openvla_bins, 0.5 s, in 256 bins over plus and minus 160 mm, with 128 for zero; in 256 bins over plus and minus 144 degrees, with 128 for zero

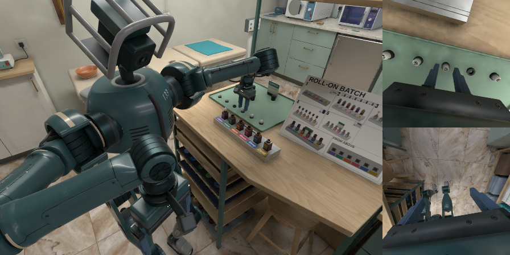R -53 216 474, 4 80 60, -64 48 -60, 110. L 290 -115 1221, 3 81 59, -53 -49 69, 35. Base. Camera 685, -4 -80 -60

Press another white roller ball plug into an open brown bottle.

128 128 128 128 128 128 255 128 132 131 128 128 128 80 128 128 128
